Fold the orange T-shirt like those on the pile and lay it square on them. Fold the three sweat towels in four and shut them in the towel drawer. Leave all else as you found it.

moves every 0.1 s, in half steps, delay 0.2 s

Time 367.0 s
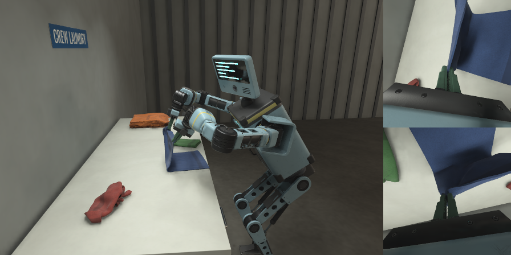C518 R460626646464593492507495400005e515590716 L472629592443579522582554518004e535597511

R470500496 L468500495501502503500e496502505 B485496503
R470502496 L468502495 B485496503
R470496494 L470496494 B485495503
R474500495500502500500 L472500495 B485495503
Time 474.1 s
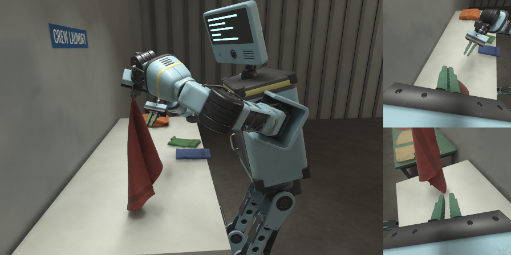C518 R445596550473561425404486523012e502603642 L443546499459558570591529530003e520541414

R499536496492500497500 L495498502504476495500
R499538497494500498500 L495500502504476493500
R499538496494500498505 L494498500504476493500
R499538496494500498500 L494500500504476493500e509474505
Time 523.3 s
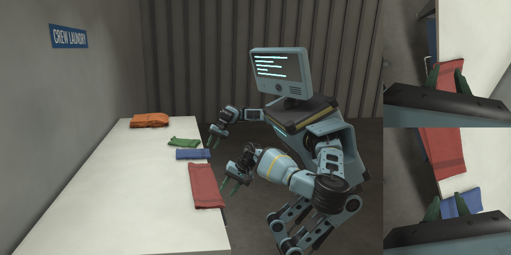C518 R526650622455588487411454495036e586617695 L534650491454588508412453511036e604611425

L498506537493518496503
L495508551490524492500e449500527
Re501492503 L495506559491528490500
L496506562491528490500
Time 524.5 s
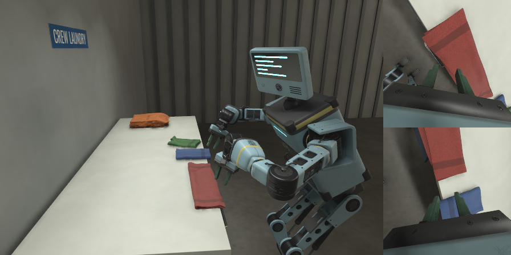C518 R526650622455588487411454495036e586616696 L531655525476597509429476566042e573613450

L495506559491528490503
L495508558490528492500
L495508558490528492500
L496508560492528491500
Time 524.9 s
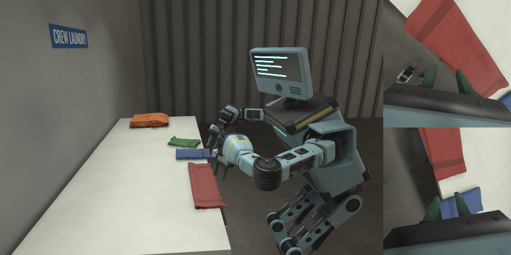C518 R526650622455588487411454495036e586616696 L530656538485599506444486581045e564612463

L497508558491528490500
L495506558490528492500
L495506558490530492503e481488569
L495506558490530492500e484488573
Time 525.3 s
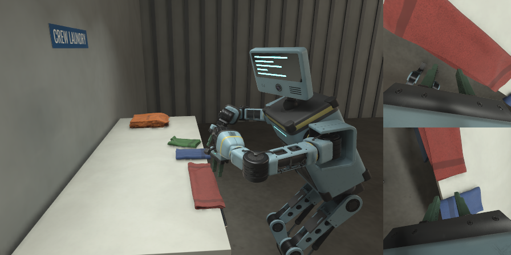C518 R526650622455588487411454495036e586616696 L529658551492600501462496593045e558611479

L493508559490528492500e488492574
L493508559492528491500
L496506549492524493500
L499502535493518496500
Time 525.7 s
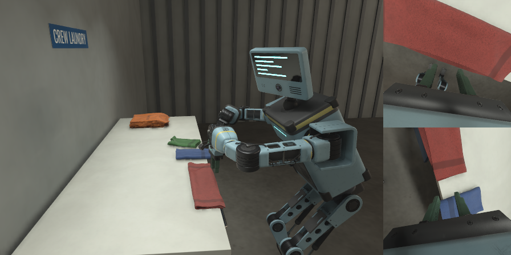C518 R526650622455588487411454495036e586616696 L528660564499600495484505599048e555610496

L499502523497512497503
hold
hold
hold
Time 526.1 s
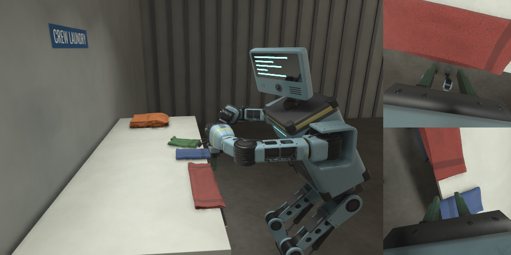C518 R526650622455588487411454495036e586616696 L527660570501600491494509599051e555609503

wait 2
B501499500
B503494500
B506487500
B509481500
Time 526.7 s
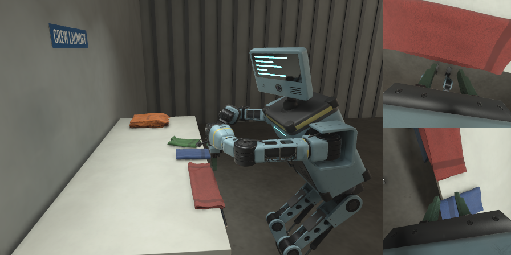C518 R525650623455588487411454495036e586616697 L527660570501600492494508599051e555609504

B512475500
B514471500
B515469500
B516467500
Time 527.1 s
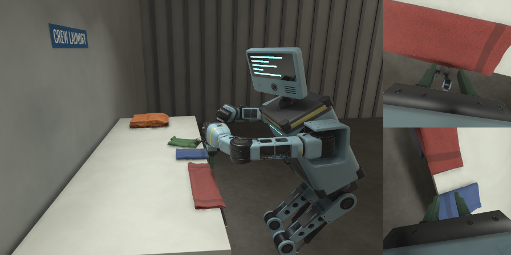C518 R520650632455588487411454495036e580616707 L522660579501600492494508599051e549609514

B516466500
B516467500
B515470500
B513474500
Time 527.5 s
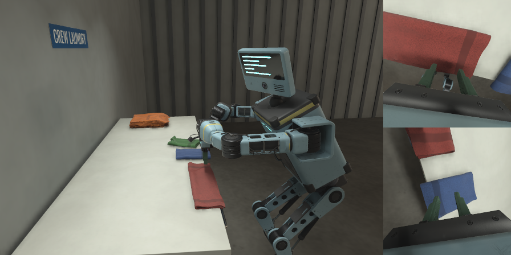C518 R512650646455588487411454495036e572616721 L514660593501600492494508599051e541609528

B510479500
B507484500
B505490500
hold
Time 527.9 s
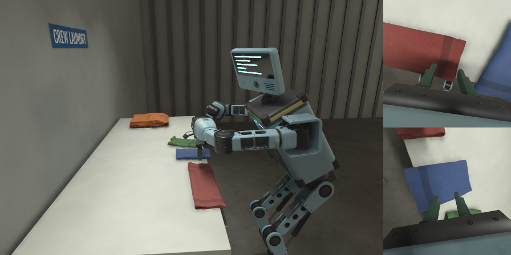C518 R506650657455588487411454495036e567616730 L508660604501600491494509599051e536609538

hold
hold
hold
hold
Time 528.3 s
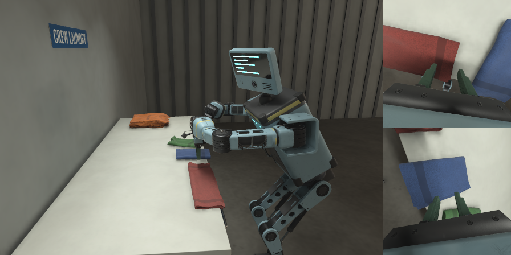C518 R505650658455588487411454495036e566616731 L507660605501600492494508599051e535609539

hold
hold
hold
L500508500
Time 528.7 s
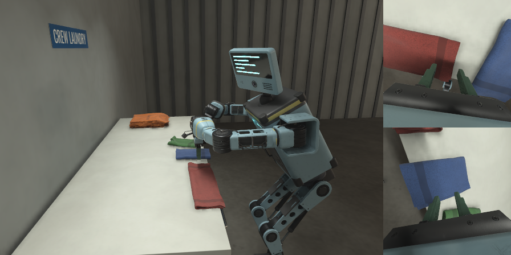C518 R505650658455588487411454495036e566616731 L507660605501600492494508599051e535609539

L500518500
L501528498
L501534498
L500536500497500501500
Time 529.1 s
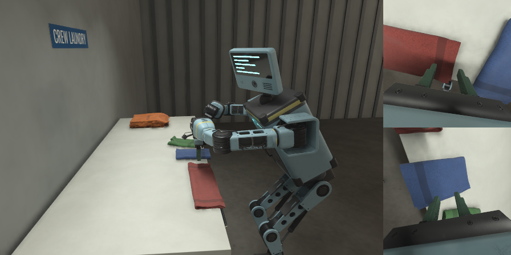C518 R505650658455588487411454495036e566616731 L507664605501600492494508599051e535611539

L500534500
L500526500
L499520497
hold
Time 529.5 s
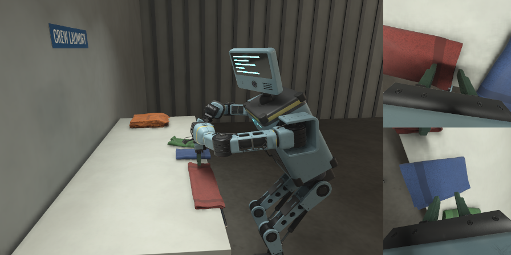C518 R505650658455588487411454495036e566616731 L507671605501600490494510599051e536615539

L500502500
hold
hold
hold
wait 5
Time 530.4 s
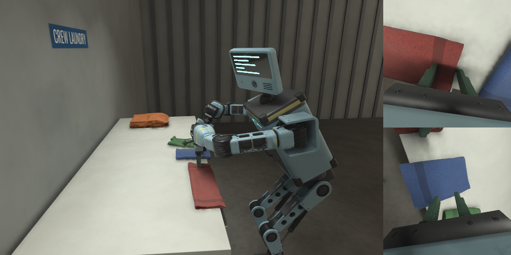C518 R505650658455588487411454495036e566616731 L507672605501600490493510599051e536616539

L501504498
L501506498
L501508498
L500508500
L500508500
L501508498500500500494
